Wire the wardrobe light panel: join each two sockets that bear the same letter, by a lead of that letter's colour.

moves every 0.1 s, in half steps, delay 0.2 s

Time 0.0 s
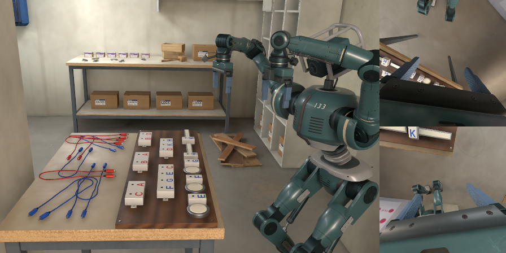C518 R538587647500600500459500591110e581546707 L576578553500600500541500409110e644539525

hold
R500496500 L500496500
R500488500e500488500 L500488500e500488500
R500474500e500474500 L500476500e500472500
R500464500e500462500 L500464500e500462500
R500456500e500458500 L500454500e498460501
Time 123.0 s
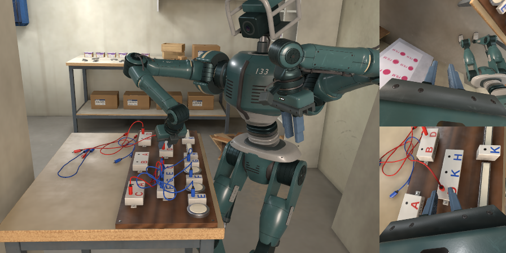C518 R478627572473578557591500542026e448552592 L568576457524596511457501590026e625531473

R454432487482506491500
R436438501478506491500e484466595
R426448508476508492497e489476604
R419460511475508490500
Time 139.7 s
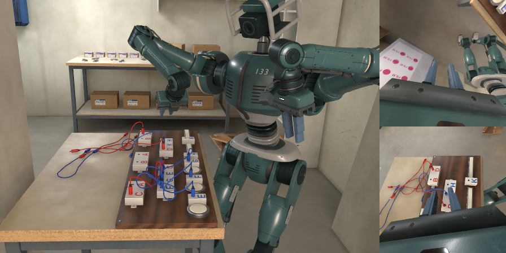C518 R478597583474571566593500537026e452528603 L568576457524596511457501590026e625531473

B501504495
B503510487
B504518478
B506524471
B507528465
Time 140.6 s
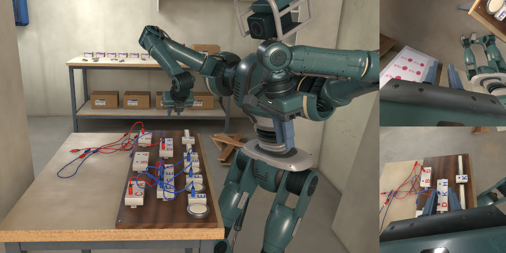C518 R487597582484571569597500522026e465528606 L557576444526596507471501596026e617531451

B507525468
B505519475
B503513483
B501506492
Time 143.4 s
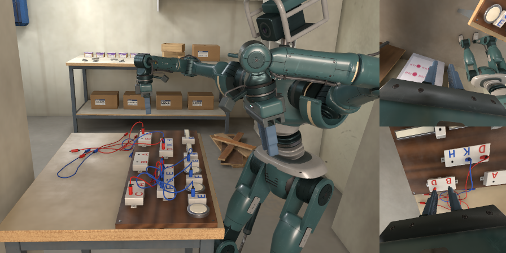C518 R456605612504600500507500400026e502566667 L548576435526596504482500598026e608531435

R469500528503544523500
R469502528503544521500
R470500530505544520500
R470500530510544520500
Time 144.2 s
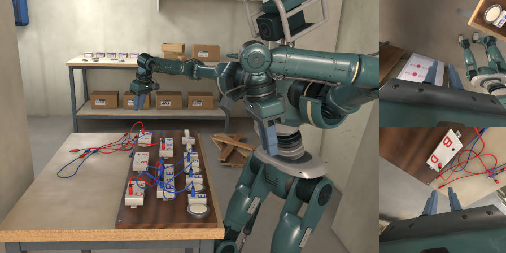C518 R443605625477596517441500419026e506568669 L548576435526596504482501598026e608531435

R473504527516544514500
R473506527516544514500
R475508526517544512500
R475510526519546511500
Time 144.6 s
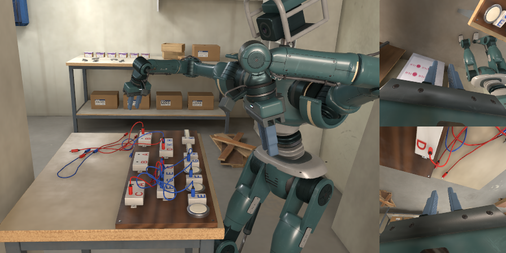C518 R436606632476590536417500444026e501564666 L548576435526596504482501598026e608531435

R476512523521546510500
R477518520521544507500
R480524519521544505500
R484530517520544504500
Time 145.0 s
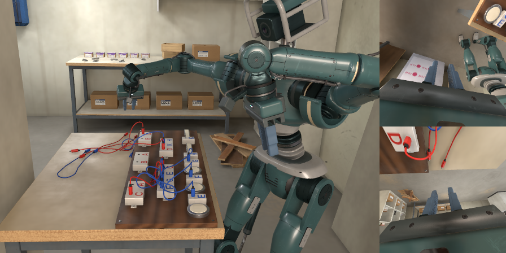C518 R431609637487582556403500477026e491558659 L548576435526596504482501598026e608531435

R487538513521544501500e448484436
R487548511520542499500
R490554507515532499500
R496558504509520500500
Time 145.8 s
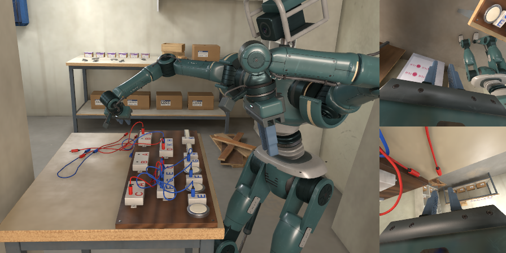C518 R427629641516568572402500521026e476559638 L548576435526596504482501598026e608531435

hold
hold
R499514498
R498528496
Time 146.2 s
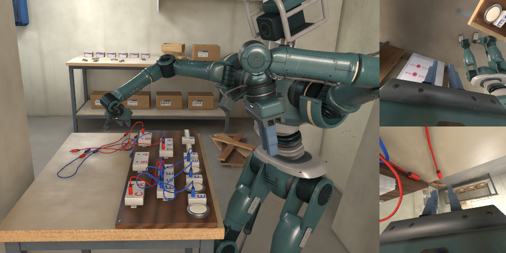C518 R427629641515568572402500520026e476560638 L548576435526596504482501598026e608531435

R499534498
R500536500
R500532500
R500528500
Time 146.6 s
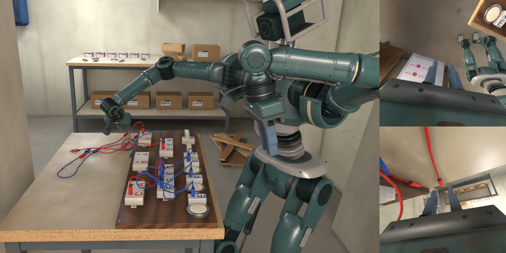C518 R427636640515568572402500521026e474563635 L548576435526596504482501598026e608531435

R500520500
R500512500e500514500
R500506500
hold
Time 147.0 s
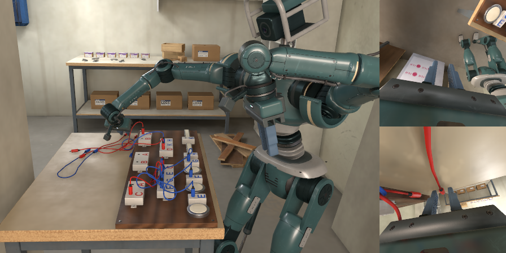C518 R427641640515568572402500521026e474565634 L548576435526596504482500598026e608531435

hold
R500504500500500500481
hold
hold
hold
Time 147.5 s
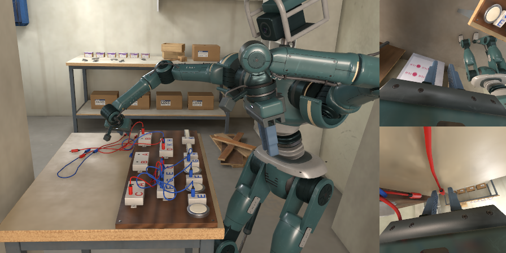C518 R427641640515568572402500521017e474566634 L548576435526596504482500598026e608531435

hold
hold
R501496502
R501480502
R499456498498500501500
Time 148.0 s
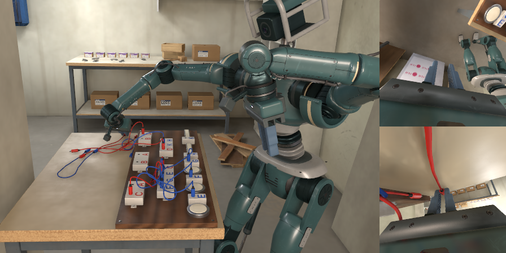C518 R427641640515568572402500521011e474566634 L548576435526596504482500598026e608531435

R498438492496500502500
R497426481492500502500
R497420462484500504500
R495418445478502504500
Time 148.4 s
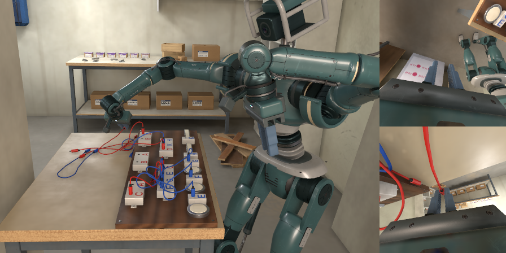C518 R426628638514571569402500520011e476560639 L548576435526596504482501598026e608531435

R494420434473502504500
R493428423469502504500
R494438416465502506500
R498452405466502508500e496476487
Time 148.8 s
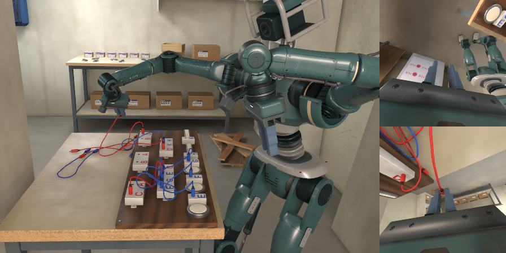C518 R425610624511584553402500521011e478555641 L548576435526596504482501598026e608531435

R502470396464502509500
R505482388463502507500
R507490387463502507500
R507492387462502510500
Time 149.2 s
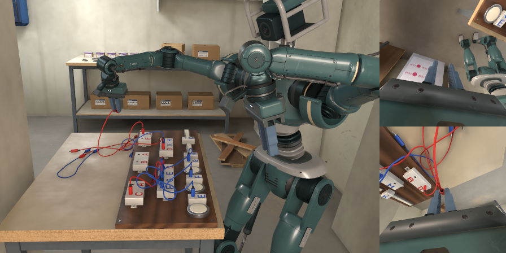C518 R425602598506597525403500523011e476551637 L548576435526596504482501598026e608531435

R504492386462502510500
R505492388463502507500
R507492387463502507500e493496481
R507490387464500509500
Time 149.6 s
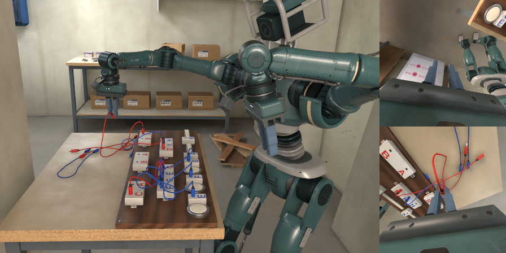C518 R427600576500600501403500524011e474551633 L548576435526596504482501598026e608531435

R506488386464498509500
R505488388464498509500
R505488388466498508500
R505488388468496507500
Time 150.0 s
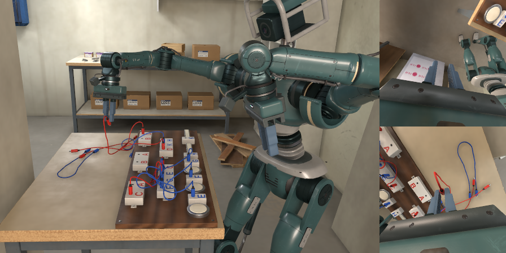C518 R428597551494596474403500523011e472552628 L548576435526596504482501598026e608532435

R505490388469496509500
R504490400470498508500
R504492418474498506500
R503494438480498505500
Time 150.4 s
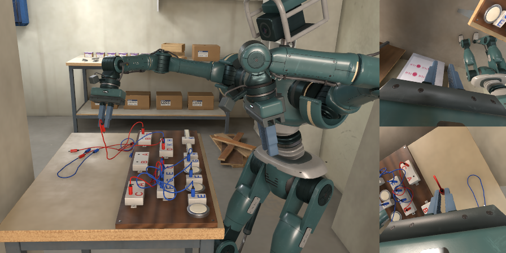C518 R429595527490587452402500521011e469554619 L548576435526596504482501598026e608532435

R501494457486498503500
R500498473492498502500
R501500488
hold
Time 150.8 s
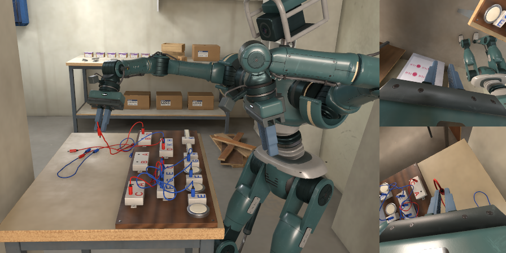C518 R429594516488581442402500520011e468556615 L548576435526596504482501598026e608532435

hold
hold
hold
hold
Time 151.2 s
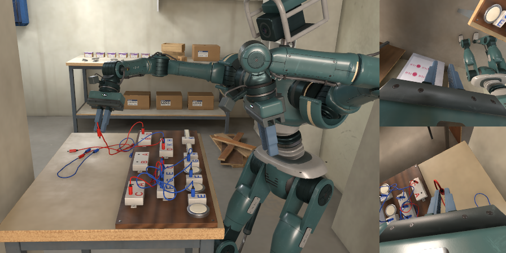C518 R430594516488581442402500519011e468556615 L548576435526596504482501598026e608532435

hold
R494486483496500500500
R486470462491500500500
R479456444489500501500
R475446432487502504500
R473442427485502505500
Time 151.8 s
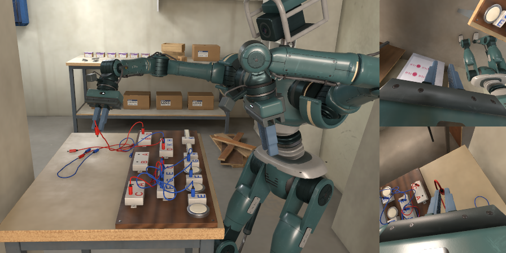C518 R427589510489578439402501519011e468555609 L548576435526596504482501598026e608532435

R473442427484500504500
R474444426486500503500
R476450429486500503500
R486486444490496503500
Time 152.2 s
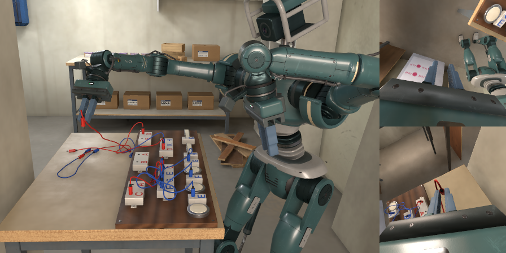C518 R422576494487571431402501519011e468552592 L548576435526596504482501598026e608532435

R496532464496490502500
R505570487500484500500
R513588503504482500500
R517592512506482499500
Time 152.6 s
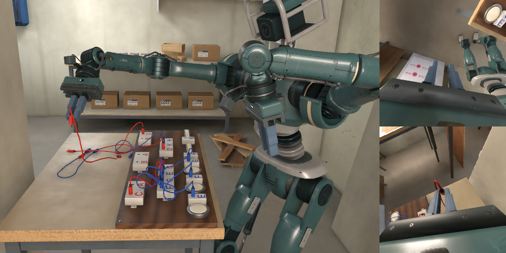C518 R419577483490567426401500514011e470556582 L548576435526596504482501598026e608532435

R522590514506482499500
R541576520506482499500
R561558528506482499500
R574538537504482500500e491512567
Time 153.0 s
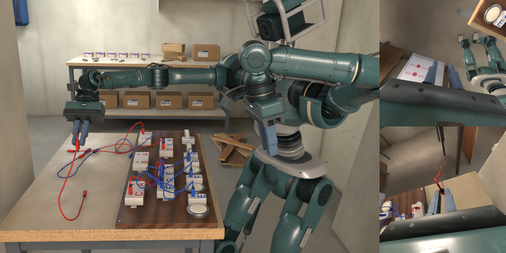C518 R424597486500570428400500500011e469565586 L548576435526596504482500598026e608532435

R582526540503482501500e492506569
R587524540503480501500e495506563
R584528539504482498500e500508558
R573540535502486499500
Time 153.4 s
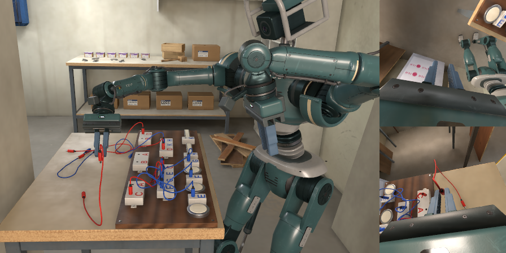C518 R441606494509572431401499486011e467568601 L548576435526596504482500598026e608531435

R559556529502490499500
R537560517
R518556509
R507544505
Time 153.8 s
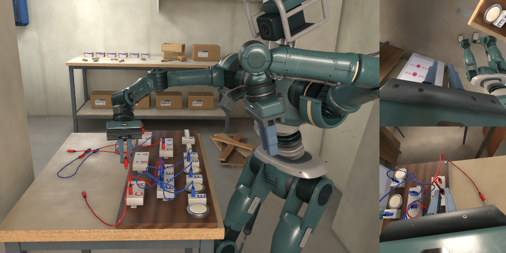C518 R455616501516573434403500477011e468572609 L548576435526596504482500598026e608531435

R504530503
R500516500
hold
hold
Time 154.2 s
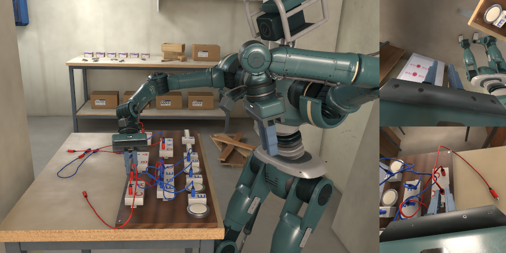C518 R457624501516573434403500477011e468575610 L548576435526596504482501598026e608531435

hold
hold
R501500497
R502500495
R503504496
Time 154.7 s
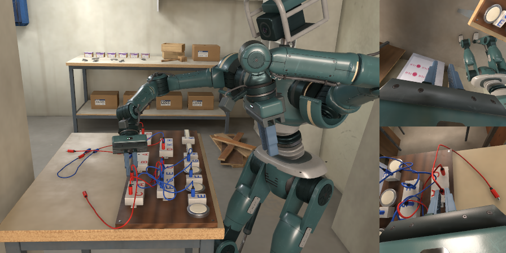C518 R457625501516573434403500477011e468575609 L548576435526596504482501598026e608531435

R502508499
R502512499
R500512500
R500510500
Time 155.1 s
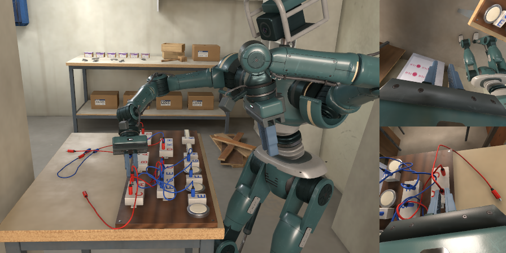C518 R457626501516573434403500477011e469575609 L548576435526596504482501598026e608531435

R500514500
R500516500
R500520500
R500522500
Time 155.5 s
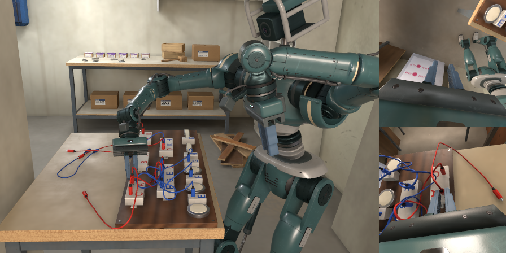C518 R457627501516573433403500477011e469576609 L548576435526596504482501598026e608531435

R500526500
hold
hold
hold
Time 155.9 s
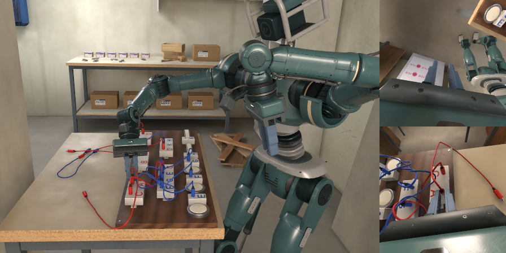C518 R457628501516572432403500477011e469577609 L548576435526596504482501598026e608531435

hold
R500518500
R500520500
R500522500
R500526500
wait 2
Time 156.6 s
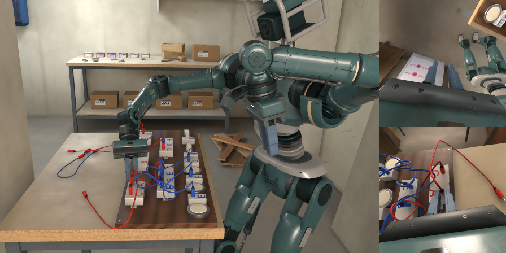C518 R457628501516572432403500477011e469577609 L548576435526596504482501598026e608531435

hold
R501514502503500501500
R501502502502500499515
R501500502
R500496500500500500500
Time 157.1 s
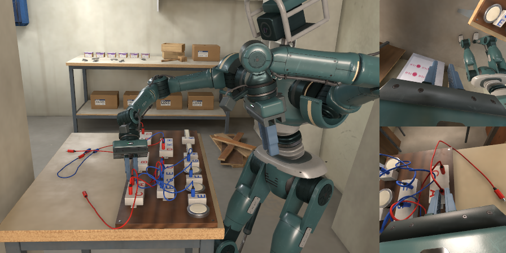C518 R457629501516572432403500477011e469577609 L548576435526596504482501598026e608531435

hold
R497498504
R495494516
R492488533
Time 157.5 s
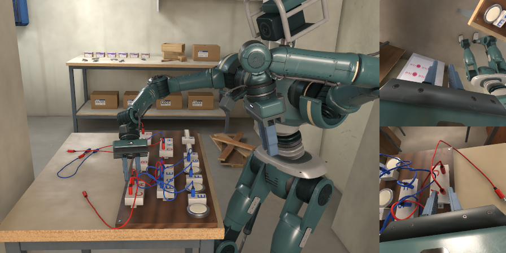C518 R457628501516572432403500477026e469577610 L548576435526596504482501598026e608531435

R487476551503496501500
R485466559505488502500
R485462556513474503500
R487462551519462506500
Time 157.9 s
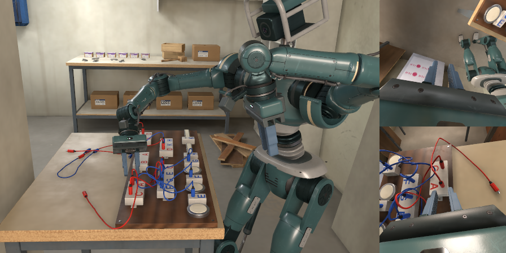C518 R455623511518573435404500473026e470574618 L548576435526596504482501598026e608531435

R489464541520456508500
R490470534519454511497
R490474534519456511500
R490476534518456513500
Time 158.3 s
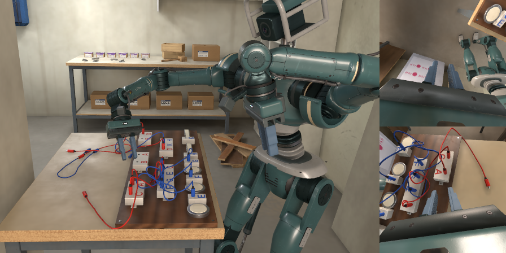C518 R453616520530582451415500448025e468569614 L548576435526596504482501598026e608531435

R491478536517456516500
R491480536515458517500
R489482537513458518500
R490486538512456519500
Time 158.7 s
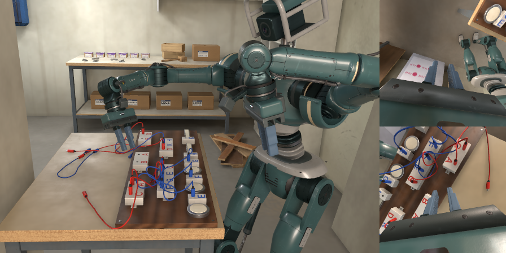C518 R451611528533590473437500422023e467564609 L548576435526596504482501598026e608531435

R490488538510456520500
R490488538508456521500
R492490538508456521500
R492492538505456520500
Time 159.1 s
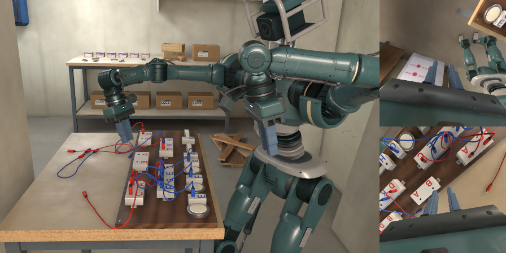C518 R448608537525596491466499406023e467560610 L548576435526596504482501598026e608531435

R492494538502456521500
R491494540500458522500
R493496539499458521500
R493498539497456521500e511492550
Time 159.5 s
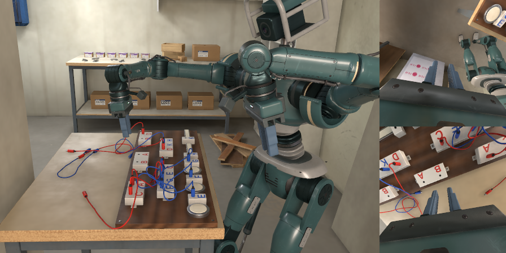C518 R447606545510600500500500400023e468558617 L548576435526596504482500598026e608531435

R493498539495456521500e515494557
R494498538495456521500
R494502538492456520500
R494502538489458519500
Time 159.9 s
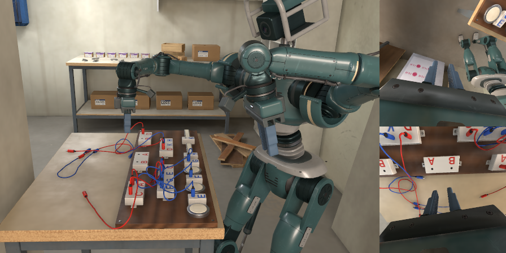C518 R445605554493600497533500406023e472557629 L548576435526596504482500598026e608531435

R495502540488458517500
R495504540488456517500
R495508540486456516500
R495510540483456515500
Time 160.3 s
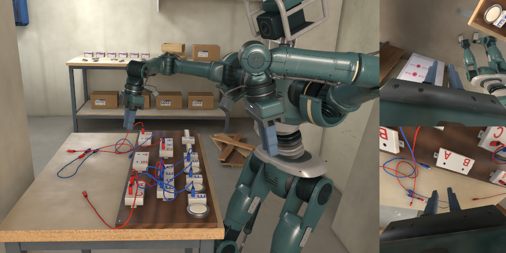C518 R444606563482597485562500422023e479559644 L548576435526596504482500598026e608531435

R496514538482456513500
R497518535483456511500
R498526532482456509500
R498532528479456508500
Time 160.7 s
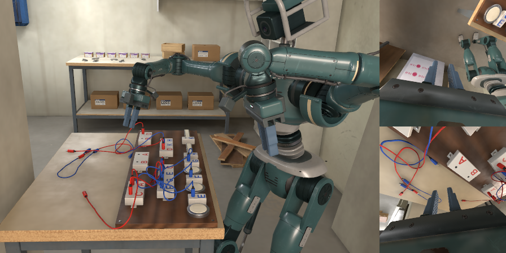C518 R443609571479592466585500447023e491561658 L548576435526596504482500598026e608531435

R500542522479456506500
R501550520480458505500
R500556513485468505500
R500556509490480503500
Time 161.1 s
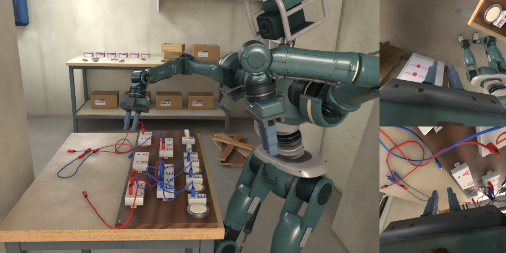C518 R443617577489584447597499478023e497562664 L548576435526596504482500598026e608531435

R500548504496490502500
R501534502
R502518499500498500500
R500506500
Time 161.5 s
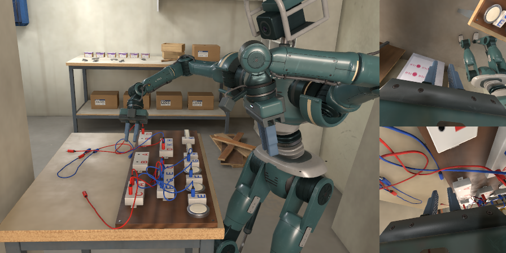C518 R443628579494580440600500490023e496563663 L548576435526596504482501598026e608531435

hold
hold
R485510487
R469522477
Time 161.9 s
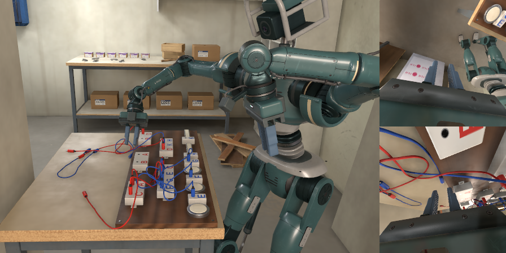C518 R443629579495580440600500491023e496563663 L548576435526596504482501598026e608531435

R477530485
R494528496
R501522502
R500518500
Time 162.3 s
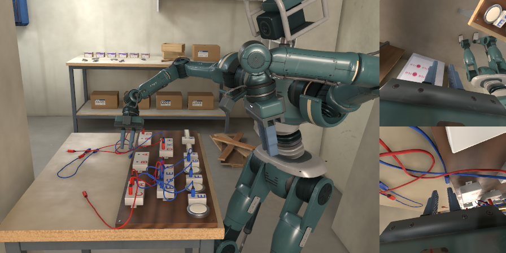C518 R438634575495580440600500491023e491565658 L548576435526596504482501598026e608531435

R499514498
R499510498
R498506496
R496506491
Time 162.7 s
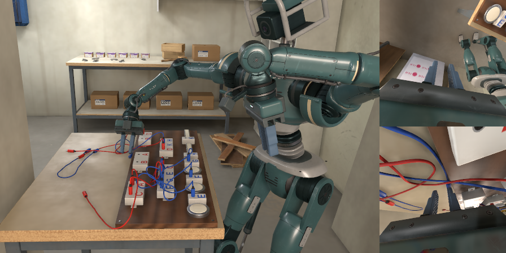C518 R438638575495580440600500491023e491566658 L548576435526596504482501598026e608531435

R492506484
R487506478
R486506476
R486506476
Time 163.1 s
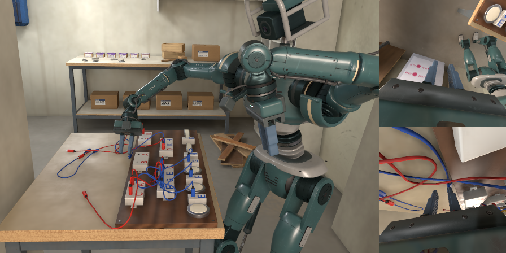C518 R437638573495580440600500491023e488567656 L548576435526596504482501598026e608531435

R488506477
R488502479
R489498483
R492496488
